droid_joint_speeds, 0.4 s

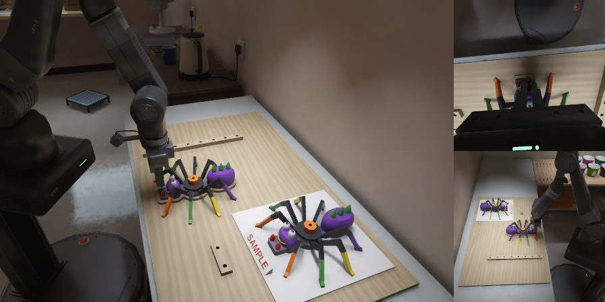R joints -14 42 113 1 25 -17, 424 26 864, 0 1 -100, -51 86 1, 10. Torso joints 503. Base. Camera 708 -548 1399, -14 81 -57, 98 19 2

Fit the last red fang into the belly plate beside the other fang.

[0.00, 0.01, 0.00, 0.00, -0.01, 0.00, 1.00, 0.000, 0.000, 0.000, 0.000]
